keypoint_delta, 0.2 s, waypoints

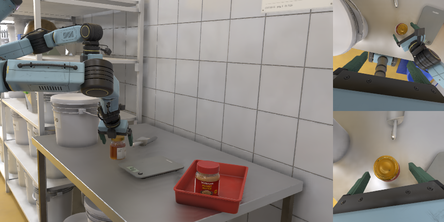R -196 388 1327, 8 81 59, 99 0 -14, 108. L -306 141 1334, 0 100 0, 59 0 -81, 110. Camera 466, 1 18 98, 100 -4 0

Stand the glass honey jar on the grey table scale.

R501521512512500498489500501 L500500500
